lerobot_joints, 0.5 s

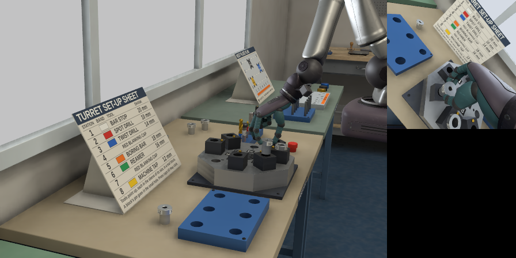R joints -19 27 37 132 68 -29 -56, 325 298 159, 0 0 -100, 87 50 0, 29, tips 15 24 124, 25 68 125, 6 69 125, -10 42 56, -22 41 51. Torso joints 741. Base. Camera -185 1636 590, 48 -83 -27, -86 -50 2
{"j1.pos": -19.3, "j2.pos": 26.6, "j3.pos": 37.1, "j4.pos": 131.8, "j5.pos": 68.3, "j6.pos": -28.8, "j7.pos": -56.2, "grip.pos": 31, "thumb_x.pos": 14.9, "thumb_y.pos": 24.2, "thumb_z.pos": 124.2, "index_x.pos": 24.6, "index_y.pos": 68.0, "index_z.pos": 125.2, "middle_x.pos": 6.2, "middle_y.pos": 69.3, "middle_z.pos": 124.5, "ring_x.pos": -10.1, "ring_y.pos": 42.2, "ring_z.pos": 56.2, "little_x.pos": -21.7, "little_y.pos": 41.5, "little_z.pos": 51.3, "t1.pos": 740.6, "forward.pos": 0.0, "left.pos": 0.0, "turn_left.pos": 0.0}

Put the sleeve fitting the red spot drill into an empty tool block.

{"j1.pos": -19.2, "j2.pos": 29.6, "j3.pos": 37.1, "j4.pos": 131.8, "j5.pos": 63.7, "j6.pos": -30.8, "j7.pos": -52.6, "grip.pos": 15, "thumb_x.pos": 17.8, "thumb_y.pos": 51.6, "thumb_z.pos": 115.3, "index_x.pos": 22.0, "index_y.pos": 54.2, "index_z.pos": 121.2, "middle_x.pos": 5.7, "middle_y.pos": 57.3, "middle_z.pos": 120.0, "ring_x.pos": -10.2, "ring_y.pos": 42.4, "ring_z.pos": 55.9, "little_x.pos": -21.0, "little_y.pos": 40.6, "little_z.pos": 52.0, "t1.pos": 740.7, "forward.pos": 0.0, "left.pos": 0.0, "turn_left.pos": 0.0}
